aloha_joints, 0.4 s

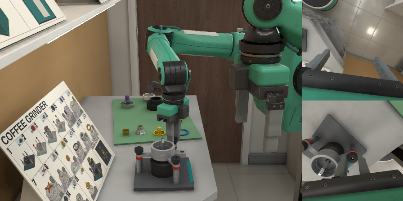R joints 98 4 -95 96 -83 85 135, 484 112 975, 0 0 -100, -69 -72 0, 24. L joints 166 79 -137 99 -74 116 -162, 430 559 1201, 0 0 -100, 0 100 0, 110. Torso joints 602. Camera 674 1087 1457, -12 -93 -34, -99 13 -3
[2.895, 1.381, -2.389, 1.729, -1.290, 2.022, -2.826, 1.00, 1.708, 0.074, -1.657, 1.672, -1.443, 1.481, 2.349, 0.22, 0.602]

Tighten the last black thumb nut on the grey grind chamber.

[2.896, 1.381, -2.390, 1.729, -1.291, 2.022, -2.827, 1.00, 1.716, 0.075, -1.664, 1.681, -1.448, 1.468, 2.558, 0.00, 0.602]
